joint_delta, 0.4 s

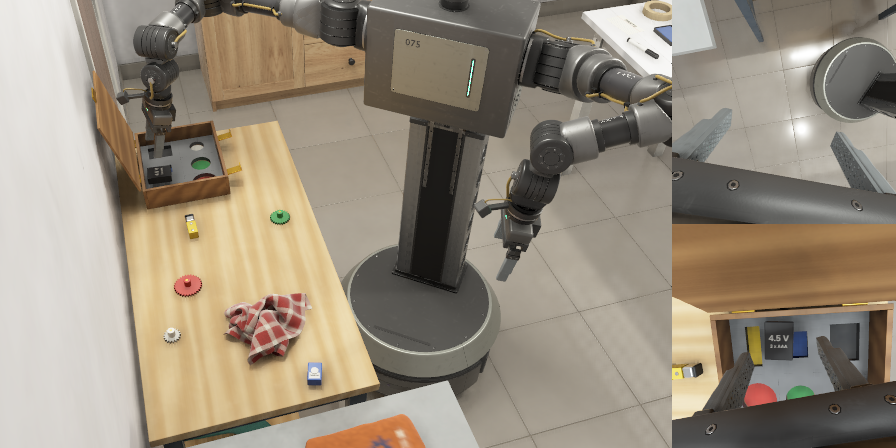R joints 99 98 -104 103 -75 -13 -43, 334 -676 926, 18 -17 -97, -67 -74 0, 70. L joints 118 42 -122 127 -59 8 -83, 441 252 1000, 4 -14 -99, -96 -27 0, 110. Torso joints 750. Base. Camera 1523 315 2111, -66 -26 -71, -38 93 1

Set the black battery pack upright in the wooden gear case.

R483461496500487479676500 L500500500499500500500500 B500500500
